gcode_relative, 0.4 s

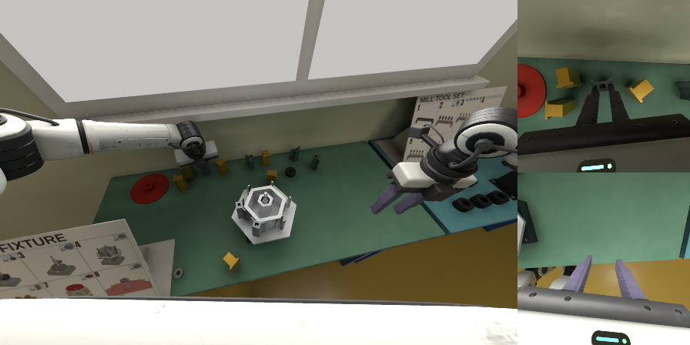R 362 -344 174, 1 0 -100, 0 -100 0, 52. L 590 232 55, 31 14 -94, 40 -92 0, 21. Base. Head 1 52. Camera 145 1 603, 62 1 -79, 2 -100 0

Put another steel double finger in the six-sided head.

T2 G91 G1 X-9.4 Y-8.8 Z22.1 A0.0 B0.1 C0.3 S0.0
